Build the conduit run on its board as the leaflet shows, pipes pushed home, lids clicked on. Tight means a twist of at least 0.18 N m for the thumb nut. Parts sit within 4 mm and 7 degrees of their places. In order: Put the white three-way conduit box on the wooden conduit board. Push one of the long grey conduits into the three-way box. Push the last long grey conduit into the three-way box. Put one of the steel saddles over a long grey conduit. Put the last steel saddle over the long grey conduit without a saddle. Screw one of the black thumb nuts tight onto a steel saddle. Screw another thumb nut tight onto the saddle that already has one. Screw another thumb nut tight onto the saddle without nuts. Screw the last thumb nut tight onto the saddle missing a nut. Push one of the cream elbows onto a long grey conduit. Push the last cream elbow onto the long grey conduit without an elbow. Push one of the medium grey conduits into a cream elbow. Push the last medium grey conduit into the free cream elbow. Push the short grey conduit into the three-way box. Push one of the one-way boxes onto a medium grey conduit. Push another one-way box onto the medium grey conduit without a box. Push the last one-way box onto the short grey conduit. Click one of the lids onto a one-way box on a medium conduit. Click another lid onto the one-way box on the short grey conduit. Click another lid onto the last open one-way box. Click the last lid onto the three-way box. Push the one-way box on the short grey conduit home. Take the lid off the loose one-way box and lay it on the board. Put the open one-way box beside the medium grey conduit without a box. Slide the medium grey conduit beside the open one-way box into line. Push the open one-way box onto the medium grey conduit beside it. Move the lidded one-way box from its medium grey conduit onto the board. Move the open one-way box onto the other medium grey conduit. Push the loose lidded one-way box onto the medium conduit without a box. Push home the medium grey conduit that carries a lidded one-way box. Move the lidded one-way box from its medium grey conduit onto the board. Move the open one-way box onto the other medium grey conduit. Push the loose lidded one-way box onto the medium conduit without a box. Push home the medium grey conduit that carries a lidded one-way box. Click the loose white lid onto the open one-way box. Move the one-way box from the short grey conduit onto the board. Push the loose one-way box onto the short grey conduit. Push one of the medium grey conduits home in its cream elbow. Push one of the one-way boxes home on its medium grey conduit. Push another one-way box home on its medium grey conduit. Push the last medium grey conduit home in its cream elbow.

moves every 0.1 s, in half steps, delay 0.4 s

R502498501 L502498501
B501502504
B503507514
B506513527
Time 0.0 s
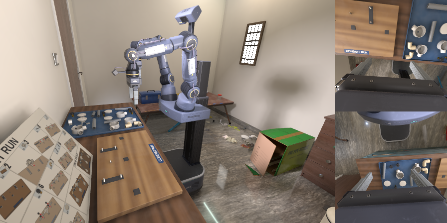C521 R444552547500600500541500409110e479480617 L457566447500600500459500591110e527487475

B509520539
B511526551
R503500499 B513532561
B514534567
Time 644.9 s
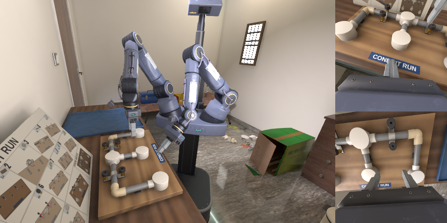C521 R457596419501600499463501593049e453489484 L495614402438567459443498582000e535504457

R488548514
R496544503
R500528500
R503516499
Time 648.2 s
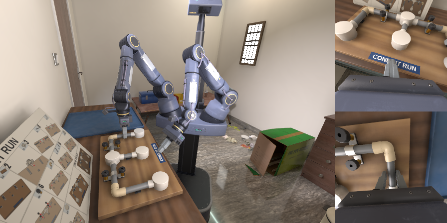C521 R445615435500600500464500593019e447494482 L495614402438567459443499582000e535504457

hold
R504500500
R506500501
R508500502
R508500502
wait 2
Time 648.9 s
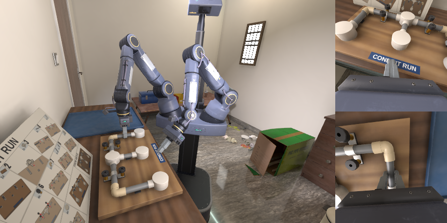C521 R446615435500600500464500593019e447494482 L495614402438567459443498582000e535504457

hold
R502500501500500500510
R502500501500500500507
hold
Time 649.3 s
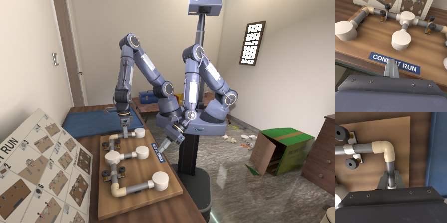C521 R446615435500600499464501593019e447493482 L495614402438567459443498582000e535504457

hold
R501494498
R502472496
R505448498500500500540
R519430506500500500540
R537426516502500501540
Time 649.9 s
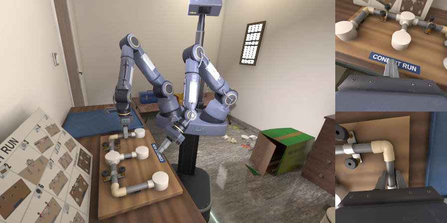C521 R446614435500600499464501593026e448493482 L495614402438567459443498582000e535504457

R560438523502498501540
R575458529501498498530
R567482527
R549504520
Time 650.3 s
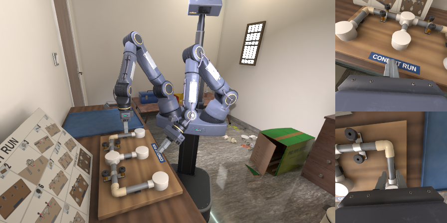C521 R449603436500600499464501593036e455487492 L495614402438567459443498582000e535504457

R527530508502500501500
R512546502
R503538499
R501524498
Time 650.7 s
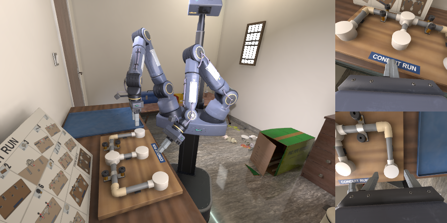C521 R462595441500600500463500593073e462483498 L495614402438567459443498582000e535504457

R503512499
R502506501
hold
hold
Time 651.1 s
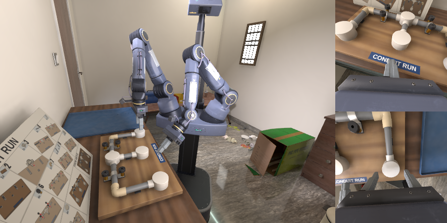C521 R465603442500600500463499593073e458485492 L495614402438567459443498582000e535504457

R501500498
hold
hold
R501520498
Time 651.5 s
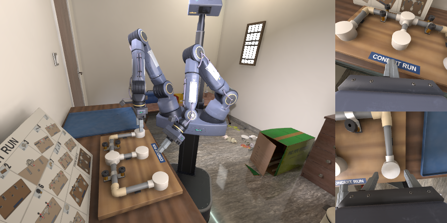C521 R465604442500600500463499593073e457486491 L495614402438567459443498582000e535504457

R501538498
R501544498e471522466
R501536498e475520471
R503524499
R503514499
R501508498498500499500
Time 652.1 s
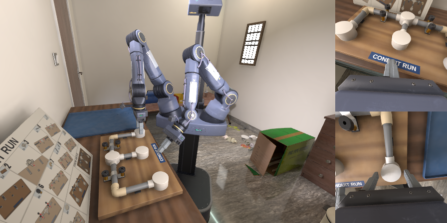C521 R465611442500600501463499593073e453489486 L495614402438567459443498582000e535504457

hold
hold
hold
R501500498500500500460
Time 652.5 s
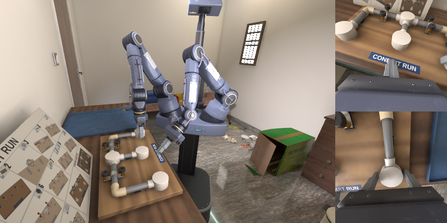C521 R465615442500600500463500593073e451491483 L495614402438567459443498582000e535504457

R500500500500500500460
R502500501500500500460
hold
R501500498502500501460
R501500498502500501490
R501500498500500500490
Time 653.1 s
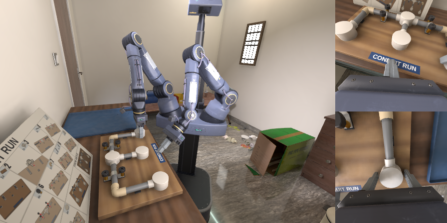C521 R465615442500600500463500593061e451491483 L495614402438567459443498582000e535504457

R501500498500500500490
hold
hold
hold
hold
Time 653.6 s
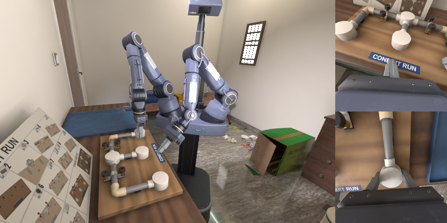C521 R465615442500600500463500593059e451491483 L495614402438567459443498582000e535504457

hold
R500500500
hold
R498500499
hold
R503500499 L501500498500500500500
R503500499
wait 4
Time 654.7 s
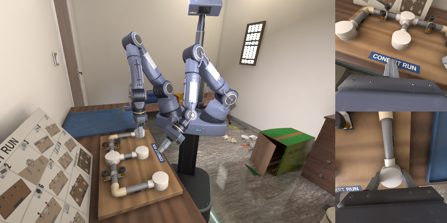C521 R465615442500600500463500593059e451491483 L495614402438567458443499582000e535504457

R502500501500500500510
R502500501500500500508
hold
hold
hold
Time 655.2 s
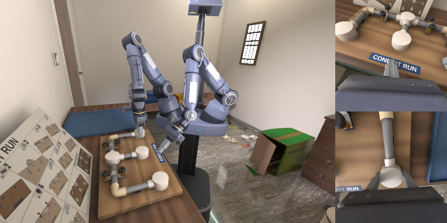C521 R465615442500600500463500593059e451491483 L495614401438567459443498582000e535504457

hold
R504492502 L504502502
R504466502 L505506503
R504444497500500500506 L509510505
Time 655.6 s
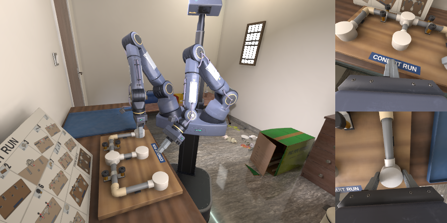C521 R465615442500600500463500593067e451491483 L495614402438567459443498582000e535503457

R510434481 L511514506
R520442459 L509520505
R531464430 L510524503
R539480412 L513528505
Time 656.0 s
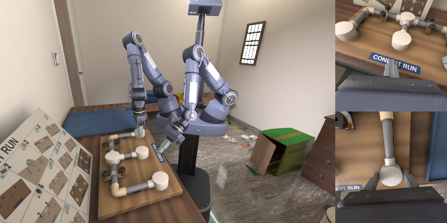C521 R465610442500600500463500593067e454488488 L495614402438567458443498582000e535504457

R542490402 L512530504
R543490400 L512532504
R541490404
R542490402
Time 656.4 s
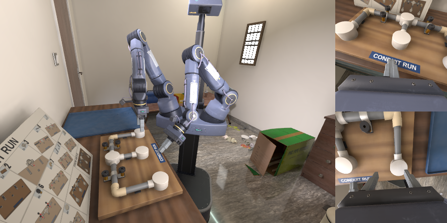C521 R470599428500600501463500593073e455488484 L496614402437565457443498582000e534505457

R540490406497502501500
R541490404
R541490404
R541490404
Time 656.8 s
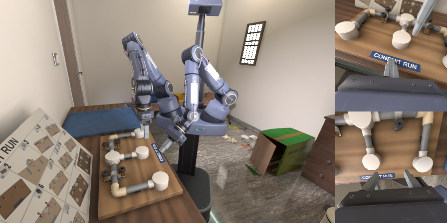C521 R479597406500600501463499593073e454495466 L497614402436564457443498582000e534505457

R542490402
R542490407
R543490405
R540492406
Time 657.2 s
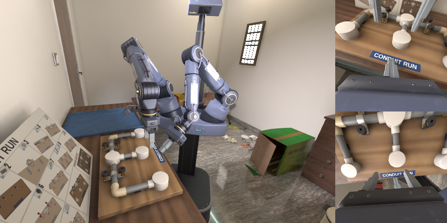C521 R487595385500600500464500593073e459503450 L497614402436564457443498582000e534505457

R533502418
R526518439
R514538466
R505548487
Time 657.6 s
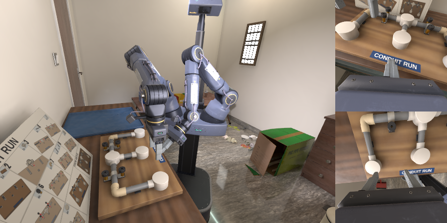C521 R495593367500600500464500593073e469514435 L497614402436564457443498582000e534505457

R499540497
R498522499
R500510500
R502504501
